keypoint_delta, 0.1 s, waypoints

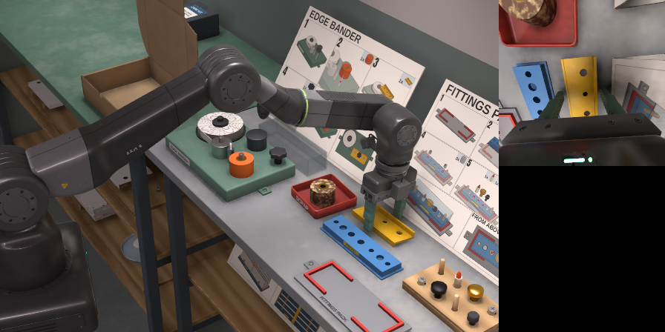R 263 1078 1407, -7 100 -4, 84 8 54, 70. Base. Camera 1095, -1 55 83, 100 2 0

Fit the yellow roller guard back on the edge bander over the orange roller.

R500500499521503515479499487 B500500500
